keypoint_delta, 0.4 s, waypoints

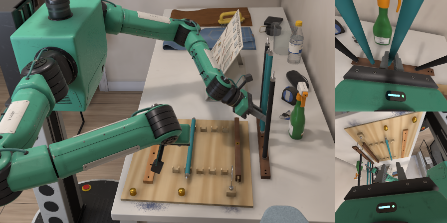R -24 712 888, 7 76 64, -99 0 12, 29. L 313 897 1247, 82 57 -11, -12 -1 -99, 15. Base. Camera 1757, -3 57 82, 100 5 0

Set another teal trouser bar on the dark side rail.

R500500500 L502504500502501515498500485 B500500500
